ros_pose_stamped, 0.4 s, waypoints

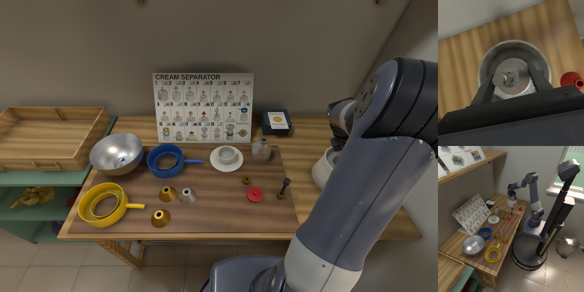R 457 -297 139, 0 -49 -87, -100 0 0, 64. Base. Head 0 48. Camera 20 153 680, 67 0 -74, 0 -100 0
pose: {position: {x: 0.4568, y: -0.2967, z: 0.1387}, orientation: {x: 0.684, y: -0.683, z: 0.180, w: 0.181}}
gripper: {position: 0.0638}
base: {forward: 0.0000, left: 0.0000, turn_left: 0.000}
head: {pan: 0.003, tilt: 0.837}

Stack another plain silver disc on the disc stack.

pose: {position: {x: 0.4563, y: -0.2966, z: 0.1356}, orientation: {x: 0.684, y: -0.684, z: 0.182, w: 0.180}}
gripper: {position: 0.0788}
head: {pan: 0.004, tilt: 0.837}
